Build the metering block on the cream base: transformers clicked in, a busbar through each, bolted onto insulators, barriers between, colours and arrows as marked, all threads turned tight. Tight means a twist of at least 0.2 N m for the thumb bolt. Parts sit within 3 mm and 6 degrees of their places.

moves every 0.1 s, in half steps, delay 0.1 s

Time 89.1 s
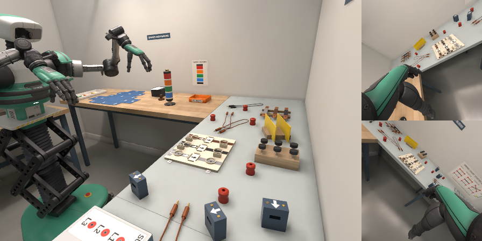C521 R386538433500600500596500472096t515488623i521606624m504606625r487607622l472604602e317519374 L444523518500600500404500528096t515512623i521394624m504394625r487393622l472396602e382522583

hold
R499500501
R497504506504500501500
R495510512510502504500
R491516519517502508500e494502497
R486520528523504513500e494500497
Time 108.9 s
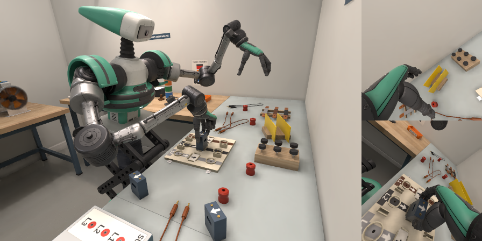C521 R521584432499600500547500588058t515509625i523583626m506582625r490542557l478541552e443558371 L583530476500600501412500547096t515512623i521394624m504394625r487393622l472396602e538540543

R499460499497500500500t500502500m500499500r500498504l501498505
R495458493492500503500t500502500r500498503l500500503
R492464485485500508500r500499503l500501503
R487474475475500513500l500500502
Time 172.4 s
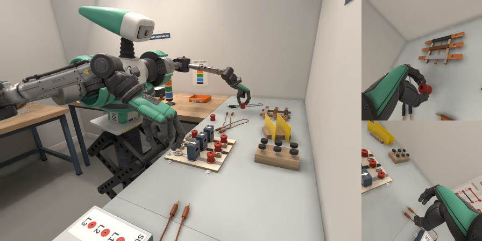C521 R492553360501600499599499487038t515520624i523573626m506574625r490540566l479539560e386523363 L593586547500600501404501471023t515472624i523435625m506433625r490460560l479460554e503525592

L418490400t501485496i499507498m500507498r500499497
L417490398499498501500i499508498m500508497l500499498
L417490398
L417490398499500501500r500499499
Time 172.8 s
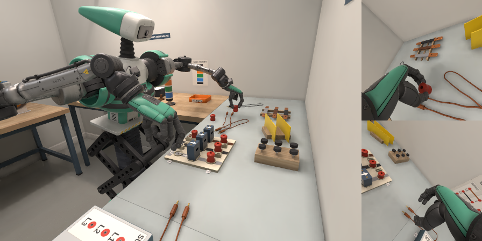C521 R492553360501600499599499487038t515520624i523573626m506574625r490540566l479539560e386523363 L576584526500600500405501470022t515471624i524435625m507433625r490459557l479460552e505525591

L417490398
L415492397e569478447
L415492397t501485495i499507498r499499499l500499500e578470428
L417488398e580464416
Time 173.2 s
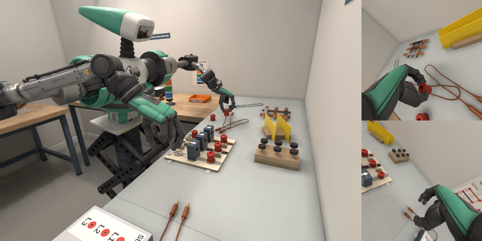C521 R492553360501600499599499487038t515520624i523573626m506574625r490540566l479539560e386522363 L559582506500600500405500470022t515471624i524435625m507433625r490458556l479459551e516522583

L415490400
L417490398
L417490398
L417490398499500501500e553478360
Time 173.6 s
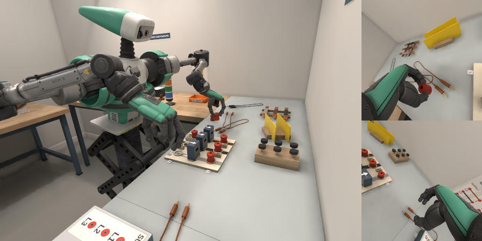C521 R492553360501600499599499487038t515520624i523573626m506574625r490540566l479539560e386523363 L542580485500600501405501470022t515471624i524435625m507433625r490457556l478458551e532516563

L417490398e536454349
L415488400e512436339
L415488400e494434345
Re501498499 L415488400e472436349
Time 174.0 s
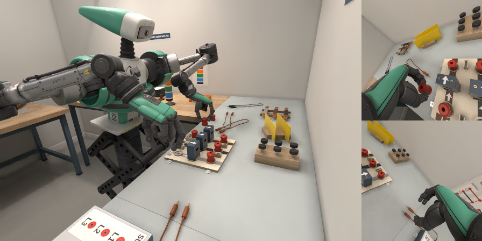C521 R492553360501600499599499487038t515520624i523573626m506574625r490540566l479539560e386523363 L525578465501600500405501470022t515471624i524435625m507433625r490457556l478458551e540508532

L418496405e466460362
L426502412e462490380
L442520432
L464538457
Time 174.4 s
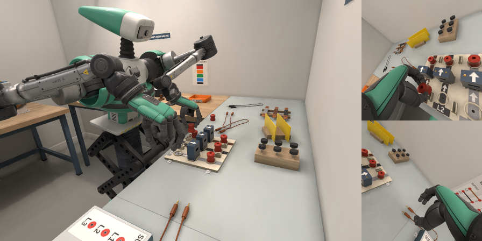C521 R492553360501600499599499487038t515520624i523573626m506574625r490540566l479539560e386523363 L509578446501600501405501470022t515471624i524435625m507433625r490457556l478458551e533500503

L482546478
L492544490
L499528499t500488497i499506498m499507498r500499500
L500512500t500491498i499504499m499505498
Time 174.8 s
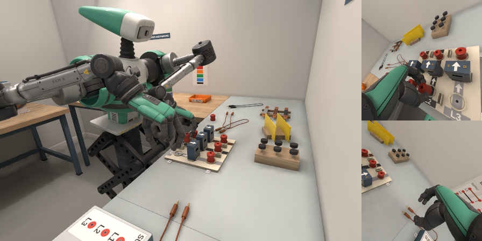C521 R492553360501600499599499487038t515520624i523573626m506574625r490540566l479539560e386523363 L506587442500600500405500470022t515471624i524435625m507433625r490457556l478458551e531506493

hold
Lm500505498
hold
L501506499
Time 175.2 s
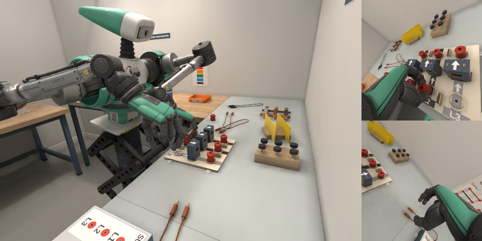C521 R492553360501600499599499487038t515520624i523573626m506574625r490540566l479539560e386523363 L506588442500600500405500470023t515472624i523435625m506433625r490457556l478458551e531507493

L500514497501500501500
L500516497
L499514499
L500508500
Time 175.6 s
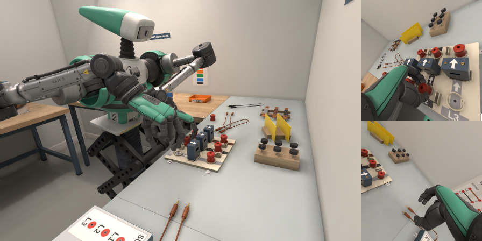C521 R492553360501600499599499487038t515520624i523573626m506574625r490540566l479539560e386523363 L506590441499600501405500470023t515472624i523435625m506433625r490457556l478458551e531508492

hold
Lt501489497
Lt501490498
Lt501492498i500503499m500504499
R500500500501500501500 Lt500497500i500501500m500501500
R501500499 L501498501t500501500i500499500m500499500
L500480503t500501500i500498500m500499500
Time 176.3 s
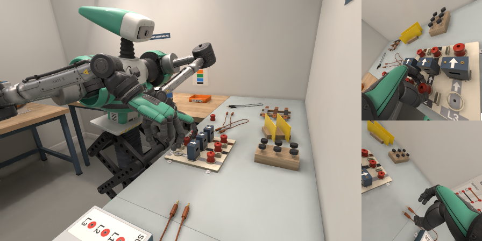C521 R492553360500600500599500487038t515520624i523573626m506574625r490540566l479539560e386523363 L506591441500600501405500470023t515472624i524435625m506433625r490457556l478458551e531509492

R501500501 L503462508501498499500t500502500i500498500m500498500e501472514
L511456523501492499500t500502500i500497500m500498500
L522464544500486500500t500506500i500494500m500494500r500501501l500501501
L537484576499478501500i500494500m500496500r500500503l500500503e525478571
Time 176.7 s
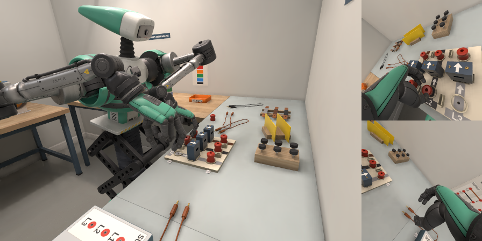C521 R492553360500600500599500487038t515520624i523573626m506574625r490540566l479539560e386522363 L507585443500600501405501468028t515474624i524432625m506431625r490457556l478458551e531504494

L551496599500472500500m500497500r500501504l500501504e523464585
L556502612500468500500r500503505l501503504e518470597
L556504615500468500500r500502505l501502505e519484611
L556502615500468500500r500501504e512498615
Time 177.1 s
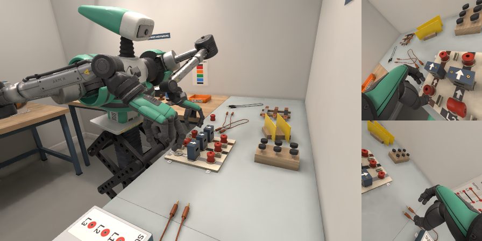C521 R492553360500600500599500487038t515520624i523573626m506574625r490540566l479539560e386522363 L516583461500600500413500451038t515479624i524427625m506427625r490458560l478460555e536499511

L557502613501468499500r500499503e505504620
L557502613501466499500r500500502l500500502e495508625
L557504613500466500500e486524635
L556502615500466500500r500501501
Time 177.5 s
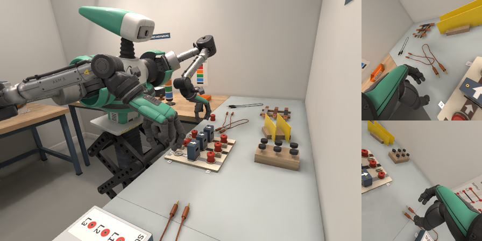C521 R492553360500600500599500487038t515520624i523573626m506574625r490540566l479539560e386523363 L527584484500600499426499433038t515480624i524426625m506427625r490459565l478461559e537499536

L556502615503468500500
L554504608503470500500
L549504598501472499500e448554603
L540502579501476499500e454556585
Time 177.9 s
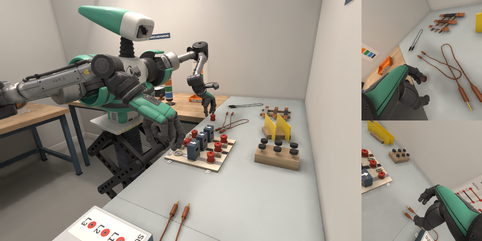C521 R492553360500600500599500487038t515520624i523573626m506574625r490540566l479539560e386522363 L538584507499600499443498418038t515480624i524426625m506427625r490460566l478461560e530506564

L529502558501484499500
L516500530501492499500
hold
hold
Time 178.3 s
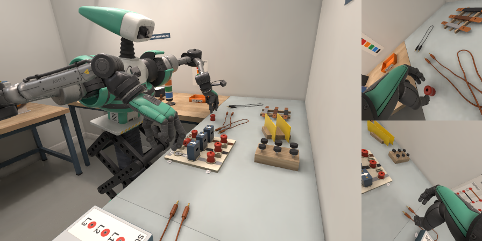C521 R492553360500600500599500487038t515520624i523573626m506574625r490540566l479539560e386522363 L544585519499600499453498412038t515480624i524426625m506427625r490460566l478461560e522515577

L500500500
L500502500
L497516500503500500500
L494532497504500498500e513512485
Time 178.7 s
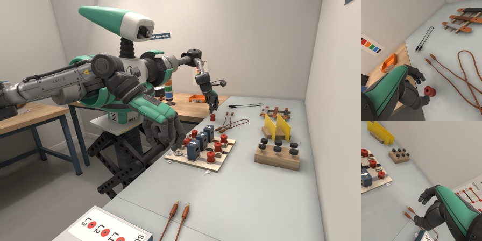C521 R492553360500600500599500487038t515520624i523573626m506574625r490540566l479539560e386522363 L544585519499600499453499412038t515480624i524426625m506427625r490460566l478461560e522515577

L496540496
L499538499
L500522500
L499508501
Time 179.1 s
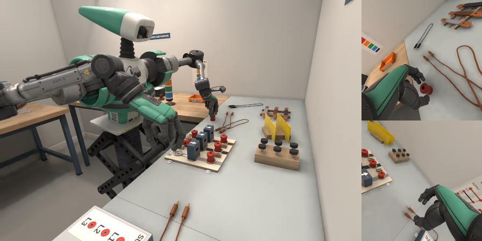C521 R492553360500600500599500487038t515520624i523573626m506574625r490540566l479539560e386522363 L544592518500600501453501412038t515480624i524426625m506427625r490460566l478461560e525517574

hold
hold
Lt500497500i500502500m500502500
Lt500492500i500508500m500507500
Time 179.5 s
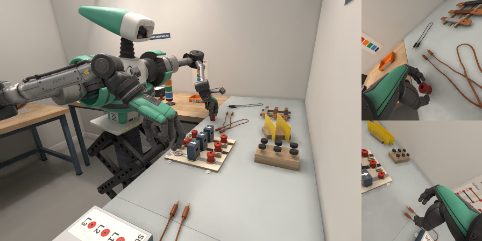C521 R492553360500600500599500487038t515520624i523573626m506574625r490540566l479539560e386522363 L543593519500600501453501412038t515480624i524426625m506427625r490460566l478461560e525517574

Lt500489500i500511500m500511500
Lt501496500i500501500m500501500
Lt501491498i499503499m500503499r500499498l501500498
Lt502485495i499506498m500504498r500500497
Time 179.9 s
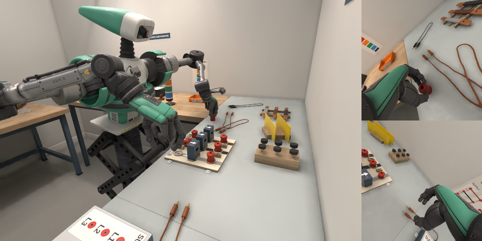C521 R492553360500600500599500487038t515520624i523573626m506574625r490540566l479539560e386522363 L543593519500600501453501412026t515473625i524432626m506433625r490460566l478461560e525517574

L500496500t501485496i499508498m500507498l501499497
L500478497t501486496i499510498m500508498r500500497
L497458495m500508497r500500497l501499497
L492448485500504500500t501486496
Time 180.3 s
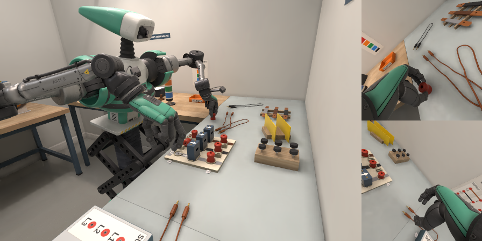C521 R492553360500600500599500487038t515520624i523573626m506574625r490540566l479539560e386522363 L543591518500600501453501412022t515470624i524433625m506434625r490460562l479460557e525517574

L487450472500506500500r500500497l500500498
L473460446500512500500m500507498l500500498
L460472421500518500500e548460425
L451484402500524500500r500499498l500499498e555458396
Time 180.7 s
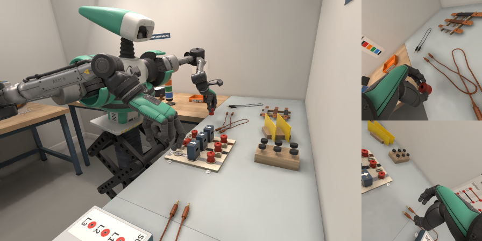C521 R492553360500600500599500487038t515520624i523573626m506574625r490540566l479539560e386522363 L539581511500600501448501415022t515471624i524433625m506434625r490460559l479460554e527513571

L447490391499526501500e551462377
L444496385499526501500e541458362
L444494385499526501500r500499498l500499499e522444353
L444494388499528501500e504440358
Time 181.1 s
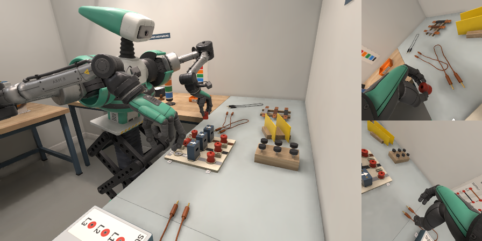C521 R492553360500600500599500487038t515520624i523573626m506574625r490540566l479539560e386522363 L529580489501600501434501425022t515471624i524433625m506434625r490459557l478459552e537505547

L444492388499528501500e487448362
L444492388499526501500r499498499l500500499e477462370
L443494387499526501500e472478378
L444494385499528501500
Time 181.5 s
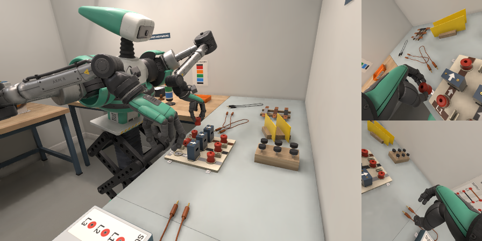C521 R492553360500600500599500487038t515520624i523573626m506574625r490540566l479539560e386522363 L517578466501600501421501439022t515471624i524433625m506434625r490457556l478458551e535495518

L446494387497528500500
L444494388497526500500
L444494388497526500500
L447498394499526501500e467538420
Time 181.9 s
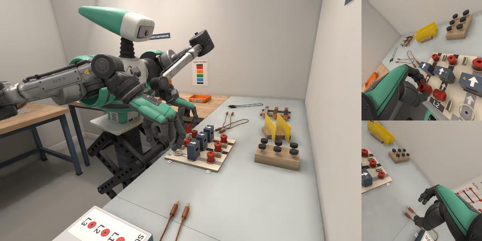C521 R492553360500600500599500487038t515520624i523573626m506574625r490540566l479539560e386522363 L506577443501600501411501455022t515471624i524433625m506434625r490457556l478458551e528495496

L454506402499524501500e481568434
L466524427497518500500e493582454
L480540453497512500500e497584468
L490548478e502576483
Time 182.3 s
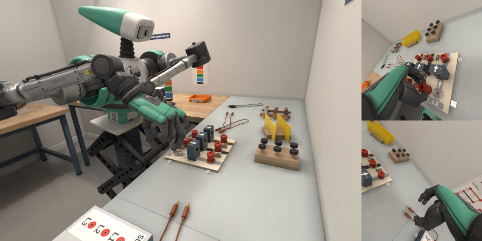C521 R492553360500600500599500487038t515520624i523573626m506574625r490540566l479539560e386522363 L497580426500600501405500469022t515471624i524433625m506434625r490457556l478458551e523506481

L497546492e505564494
L500526497e504536501
L501510499
hold
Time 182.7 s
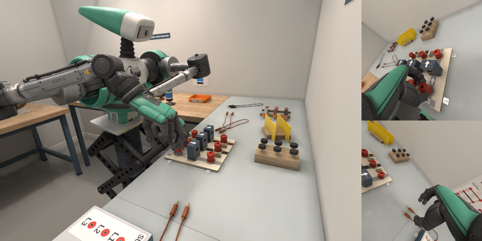C521 R492553360500600500599500487038t515520624i523573626m506574625r490540566l479539560e386522363 L497587424500600500405500470022t515471624i524433625m506434625r490457556l478458551e523519479

hold
L499508501497500497500
L497516503497500495500e498520496
L497518503e498528496
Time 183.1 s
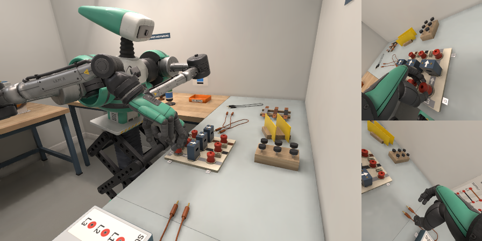C521 R492553360500600500599500487038t515520624i523573626m506574625r490540566l479539560e386522363 L496588424501600499405501470022t515471624i524433625m506434625r490457556l478458551e523519479

L499516501501500499500e499528499
L500508500e500516500
hold
hold
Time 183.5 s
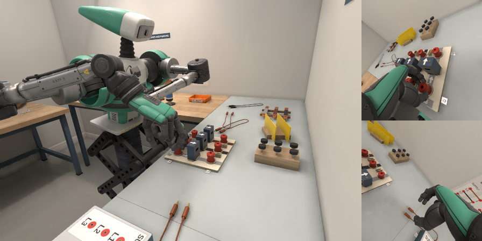C521 R492553360500600500599500487038t515520624i523573626m506574625r490540566l479539560e386522363 L496591424503600499405502470022t515471624i524433625m506434625r490457556l478458551e523524479

hold
Lt500489497i499507498m500505498
L499498501t500496499i500502499m500502499
R500498500 L499476501t500501500i500499500m500499500e503502505
L501450501t500501500i500499500m500499500e506488508
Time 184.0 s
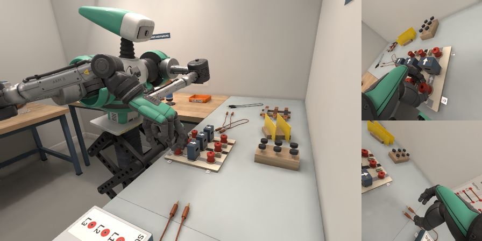C521 R492553360500600500599500487038t515520624i523573626m506574625r490540566l479539560e386523363 L496591424503600500405502470023t515471624i524433625m506434625r490457556l478458551e523524479

L507434507t500501500i500498500m500498500e511466512
L515434513500502500500t500502500i500497500m500498500e515450519
L525440523500506500500t500506500i500494500m500494500r500501501l500501501e523450534
L539450532500508500500t500507500r500501502e525446544
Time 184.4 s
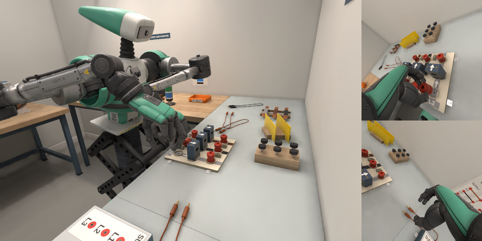C521 R492553360500600500599500487038t515520624i523573626m506574625r490540566l479539560e386523363 L497580425503600499405502470027t515473624i524431625m506432625r490457556l478458551e525519481

L559470551500510500500i500497500r500502506l501502505e536444570
R499500501 L577486567500512500500r500501504l501501504e546458595
L592498580501514501500r500502507l501502504e549478616
L598508585501516501500l501501505e544492631
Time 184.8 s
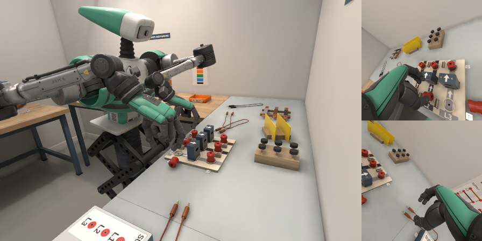C521 R492553360500600500599500487038t515520624i523573626m506574625r490540566l479539560e386522363 L509572434502600498403502477039t515480624i524426625m506426625r490459560l478460555e532508495

L601512588501518499500r500501505e535494644
L600514587501518499500r500500502e521502645
L600512587501516499500e505504644
L601512588500516500500e490510649
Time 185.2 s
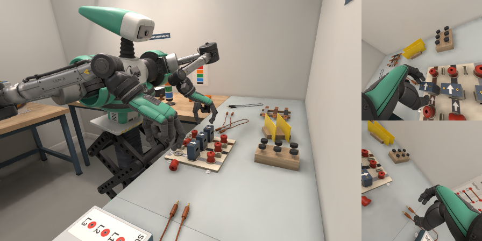C521 R492553360500600500599500487038t515520624i523573626m506574625r490540566l479539560e386522363 L529575452502600499401502490039t515480624i524426625m506426625r490460566l479462559e540507523

L601512588500516500500e475512644
L601512588500518500500
L601512588501518499500
L601514588503516500500
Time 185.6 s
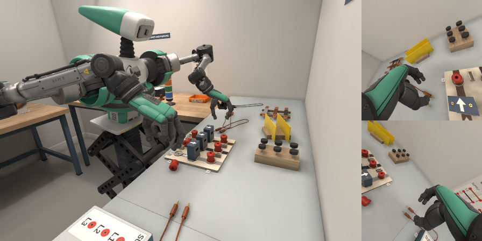C521 R492552360500600500599500487038t515520624i523573626m506574625r490540566l479539560e386522363 L550577469501600498400501502039t515480624i524426625m506426625r490460566l479461559e536510553

L602514586501516499500
L602512586500516500500
L600512589500518500500
L600512587500518500500
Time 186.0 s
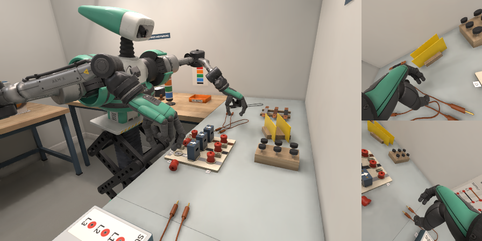C521 R492553360500600500599500487038t515520624i523573626m506574625r490540566l479539560e386522363 L570580487500600499401501514039t515480624i524426625m506426625r490460566l479461559e525517573

L600512587501518499500
L601512585501516499500
L601512588500516500500
L600512587500518500500
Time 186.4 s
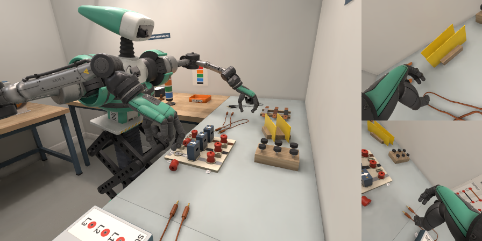C521 R492553360500600500599500487038t515520624i523573626m506574625r490540566l479539560e386522363 L591583505500600499403500526039t515480624i524426625m506426625r490460566l479461559e519520581

L600512587501518499500e511496491
L599512584501518499500e523492478
L596510581501516499500e532494467
L589510574500516500500
